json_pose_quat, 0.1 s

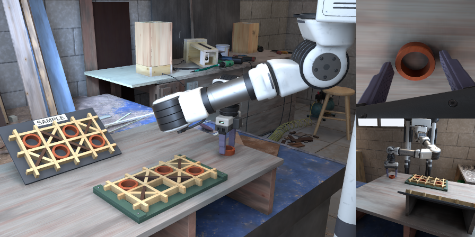R 548 -236 23, 0 0 -100, -2 -100 0, 68. Base. Camera 91 888 515, 48 -82 -31, -86 -51 1
{"arm": {"position": [0.548, -0.236, 0.023], "rotation": [0.001, -1.000, 0.008, 0.002], "gripper": 0.068}, "base": [0.000, 0.000, 0.000]}

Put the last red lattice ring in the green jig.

{"arm": {"gripper": 0.028}}
